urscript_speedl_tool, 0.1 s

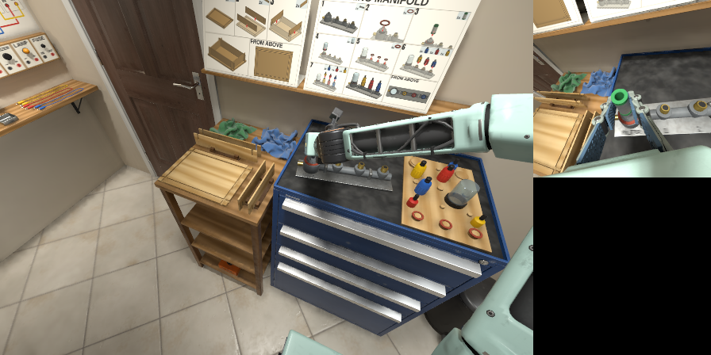R 161 477 609, 5 60 80, 100 0 -7, 28. Base. Camera 607, 0 72 69, 100 0 0

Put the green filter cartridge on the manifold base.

speedl(in_tool([-0.004, -0.001, 0.028, -0.07, 0.00, 0.06]), a=5)
rq_move(214)
set_base([0.000, 0.000, 0.00])
